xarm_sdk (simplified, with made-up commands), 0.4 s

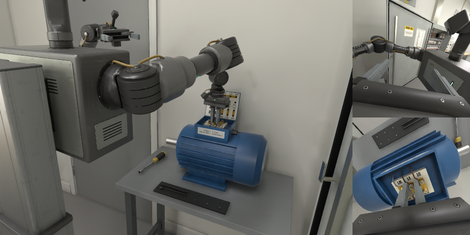R 649 -241 302, 0 0 -100, 11 99 0, 15. L 370 61 673, -46 -89 -7, -88 46 -6, 110. Base. Camera -395 -632 701, 81 47 -33, 51 -86 2
right.set_servo_cartesian([649.4, -241.1, 302.0, -179.8, -0.1, 173.5])
right.set_gripper_position(119)
left.set_servo_cartesian([369.7, 61.0, 673.0, -138.7, -84.7, -158.9])
left.set_gripper_position(850)
base.move(0.0, 0.0, 0.0)

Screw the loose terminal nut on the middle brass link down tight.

right.set_servo_cartesian([649.3, -240.3, 302.3, -180.0, 0.1, 226.4])
left.set_servo_cartesian([369.6, 60.8, 673.0, -138.8, -84.7, -158.8])
